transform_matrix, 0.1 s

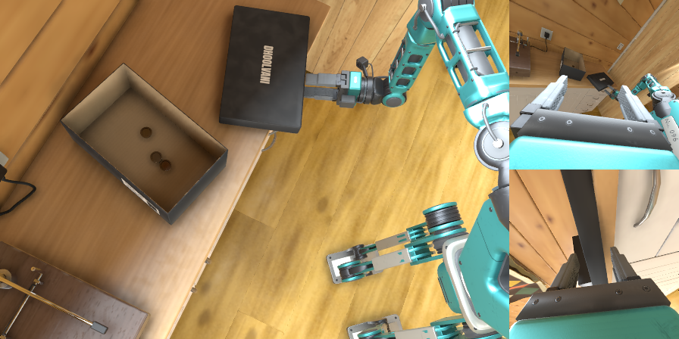R 248 -557 20, 93 -34 -14, -14 5 -99, 58. L 374 101 394, 29 -94 -18, -88 -34 34, 94. Camera 630 -66 1120, -17 -27 -95, -96 24 10
right matrix: -0.342 -0.136 0.930 0.248 -0.940 0.049 -0.339 -0.557 0.001 -0.990 -0.144 0.020; gripper: 0.058
left matrix: 0.375 -0.880 0.291 0.374 -0.059 -0.336 -0.940 0.101 0.925 0.335 -0.178 0.394; gripper: 0.094

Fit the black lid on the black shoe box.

right matrix: -0.346 -0.129 0.929 0.258 -0.938 0.048 -0.343 -0.561 0.000 -0.990 -0.138 0.019
left matrix: 0.375 -0.880 0.290 0.374 -0.059 -0.335 -0.940 0.101 0.925 0.335 -0.178 0.394
